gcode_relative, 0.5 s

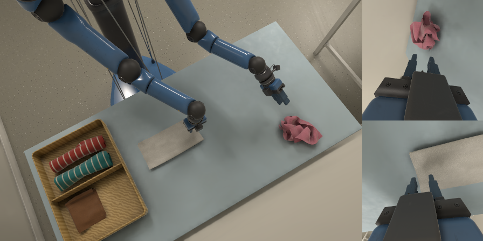R 600 84 44, 0 -5 -100, 0 -100 5, 32. L 711 498 105, 77 28 -57, -54 -19 -82, 31. Base. Camera 932 -107 1318, -29 12 -95, 49 87 -4

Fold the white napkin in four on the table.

T1 G91 G1 X-1.8 Y1.8 Z-19.3
